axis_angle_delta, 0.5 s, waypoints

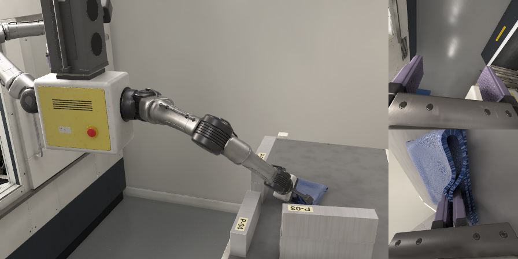R 76 -776 1287, 68 -31 -66, -60 27 -75, 5. L 368 316 1688, 0 0 -100, 0 -100 0, 94. Camera -1297 -765 2082, 90 24 -37, 25 -97 -3

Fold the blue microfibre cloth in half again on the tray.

right position: 0.4 -0.2 0.6; gripper: 3.0
left position: 0.0 0.0 0.0
